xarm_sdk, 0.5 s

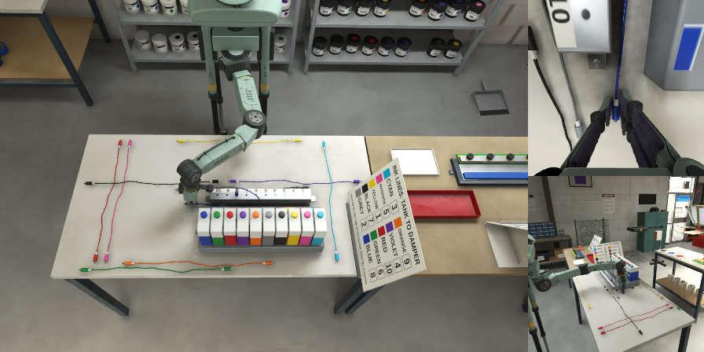R 847 -183 19, 0 -9 -100, 100 -2 0, 13. Base. Camera 1556 51 1434, -51 4 -86, 3 100 3
arm.set_servo_cartesian([846.8, -183.2, 19.4, 179.9, 5.1, 89.0])
arm.set_gripper_position(89)
base.move(0.0, 0.0, 0.0)

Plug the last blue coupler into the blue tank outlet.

arm.set_servo_cartesian([850.4, -172.9, 62.6, 171.8, 3.0, 80.3])
arm.set_gripper_position(0)
base.move(0.0, 0.1, 0.0)
